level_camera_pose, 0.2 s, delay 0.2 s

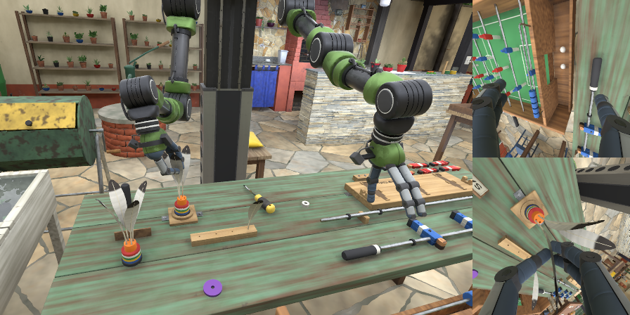R -153 372 704, 39 84 39, 10 -45 89, 0, tips 0 -8 145, 12 5 147, -12 7 146. L 372 335 516, 19 91 -38, -10 40 91, 126, tips 0 75 145, 12 -74 147, -12 -74 147. Base. Camera 571, 2 42 91, 100 -6 0
R462593426539584539510455589000t500500500i500500500m500500500 L593584379519591462490540591126t500500500i500500500m500500500 B500500500

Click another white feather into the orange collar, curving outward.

R462594427541584536515454588000t500512495i500489495m500490495
